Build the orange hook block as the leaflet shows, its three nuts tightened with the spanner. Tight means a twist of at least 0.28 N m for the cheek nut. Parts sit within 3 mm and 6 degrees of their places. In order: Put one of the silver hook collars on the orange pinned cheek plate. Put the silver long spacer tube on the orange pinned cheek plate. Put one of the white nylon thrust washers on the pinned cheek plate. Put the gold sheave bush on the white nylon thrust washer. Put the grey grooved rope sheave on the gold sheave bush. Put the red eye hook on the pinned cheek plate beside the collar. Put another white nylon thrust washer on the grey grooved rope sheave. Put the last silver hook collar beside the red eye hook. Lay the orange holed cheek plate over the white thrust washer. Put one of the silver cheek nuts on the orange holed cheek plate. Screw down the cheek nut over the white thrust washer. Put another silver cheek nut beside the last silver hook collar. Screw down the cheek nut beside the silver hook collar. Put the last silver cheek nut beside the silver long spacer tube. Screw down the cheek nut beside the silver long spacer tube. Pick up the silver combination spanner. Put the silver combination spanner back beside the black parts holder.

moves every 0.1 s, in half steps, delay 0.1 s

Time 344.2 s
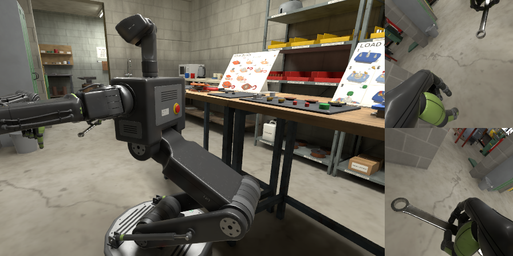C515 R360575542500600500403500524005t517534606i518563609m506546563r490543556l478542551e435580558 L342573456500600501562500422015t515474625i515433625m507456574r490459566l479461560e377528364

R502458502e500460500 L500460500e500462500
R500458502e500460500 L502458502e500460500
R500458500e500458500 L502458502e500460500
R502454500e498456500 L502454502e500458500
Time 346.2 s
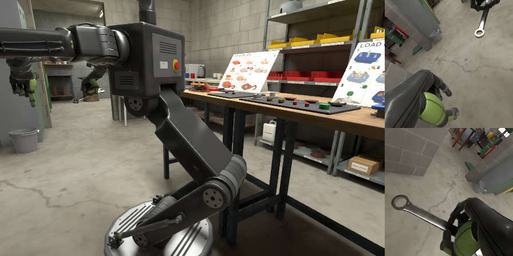C515 R360532543500600500403500524005t518533608i519561607m506546563r490543556l478542551e435536558 L342530456500600501562500422015t515474625i515433625m507456574r490459566l479461560e377485364

R502456500e500458500 L502456502e500458500
R502456502e500458500 L504456501e500458500
R502454502e498458500 L502454502e500458500
R502456502e498458500 L502456500e500460500
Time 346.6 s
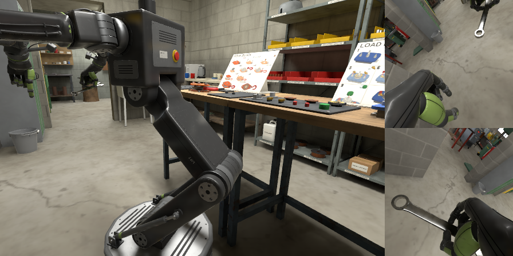C515 R360523543500600500403500524005t518533608i519561607m506546563r490543556l478542551e435527558 L342521456500600501562500422015t515474625i515433625m507456574r490459566l479461560e377476364

R502458500e500460500 L502458500e500460500
R504460499e500460500 L504460499e500460500
R504462501e502462500 L504462501e500462500
R502468502e504464499 L502468502e500464500
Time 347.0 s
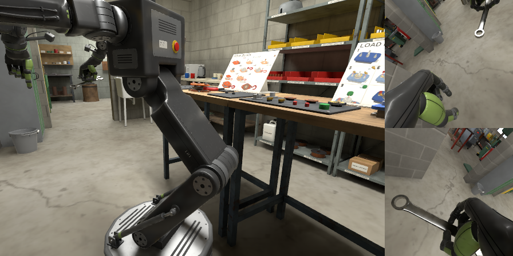C515 R360514542500600500403500524005t518533608i519561607m506546563r490543556l478542551e435519559 L342512456500600501562500422015t515474625i515433625m507456574r490459566l479461560e377467364

R502474502e504470499 L502476502e500470500
R502482502e502482498 L502482502e500480500
R502488500e500492498
L504492499
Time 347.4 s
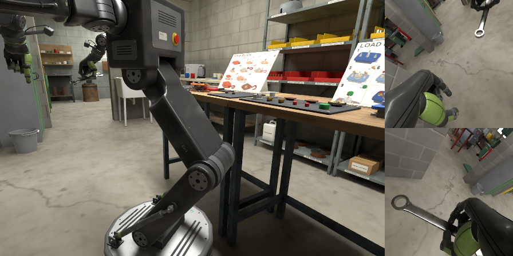C515 R360510543500600500403500524005t518533608i519561607m506546563r490543556l478542551e437513558 L342508456500600501562500422015t515474625i515433625m507456574r490459566l479461560e377461364

hold
hold
L502496502
hold
R504492501 L502494502
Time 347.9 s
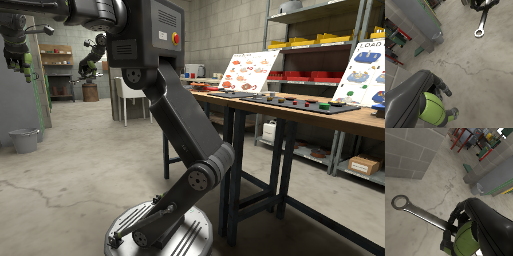C515 R360510542500600500403500524005t518533608i519561607m506546563r490543556l478542551e436512558 L342508456500600501562500422015t515474625i515433625m507456574r490459566l479461560e377460364

R504478501e498482500 L502480502e500484500
R502462502e498464500 L502464502e500468500
R502454502t501512492i500494498e500456500 L502456502e500458500
R502462502e500462500 L504462499e500462500
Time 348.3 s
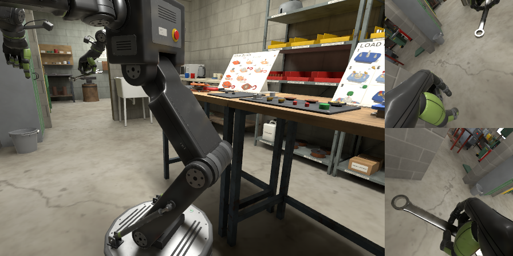C515 R360504542500600500403500524005t518533608i519561607m506546563r490543556l478542551e436509558 L342503456500600501562500422015t515474625i515433625m507456574r490459566l479461560e377457364

R502474502e500474500 L504474499e500474500
hold
R504496499
hold
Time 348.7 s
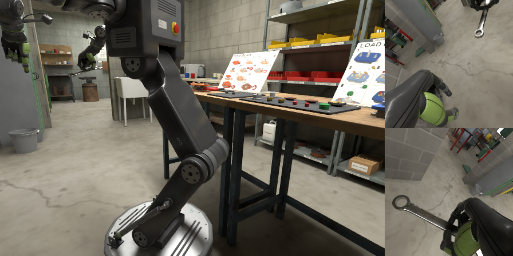C515 R360501543500600500403500524005t518533607i518562608m506546563r490543556l478542551e436503558 L342499456500600500562500422015t515474625i515433625m507456574r490459566l479461560e377451364

hold
L502496502
B501500498
B503500493
B508500485
